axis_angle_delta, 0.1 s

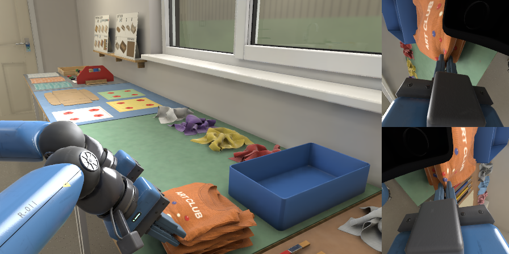R 382 -63 854, 70 -4 -72, 71 -7 70, 8. L 393 60 855, 69 -7 -72, -71 6 -70, 8. Base. Camera 162 -463 1209, 51 80 -32, 84 -54 0

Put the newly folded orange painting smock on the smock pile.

right position: -0.1 0.0 -0.1; rotation: -0.27 0.96 -0.02 0.6; gripper: 0.4
left position: -0.1 0.0 -0.1; rotation: 0.24 0.92 -0.31 0.2; gripper: 0.4
base: 0.0 0.0 0.0
